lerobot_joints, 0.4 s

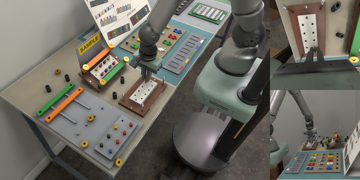R joints -29 24 16 128 -13 29 -34, 324 266 61, 0 0 -100, 100 -1 0, 11. Torso joints 499. Base. Camera 18 841 755, 34 -54 -77, -84 -55 2
{"j1.pos": -29.3, "j2.pos": 24.0, "j3.pos": 15.8, "j4.pos": 128.3, "j5.pos": -13.3, "j6.pos": 29.2, "j7.pos": -34.1, "grip.pos": 10, "t1.pos": 498.6, "forward.pos": 0.0, "left.pos": 0.0, "turn_left.pos": 0.0}

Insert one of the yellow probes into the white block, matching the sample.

{"j1.pos": -29.9, "j2.pos": 25.2, "j3.pos": 15.2, "j4.pos": 128.6, "j5.pos": -14.1, "j6.pos": 27.8, "j7.pos": -33.3, "grip.pos": 7, "t1.pos": 498.6, "forward.pos": 0.0, "left.pos": 0.2, "turn_left.pos": 0.0}
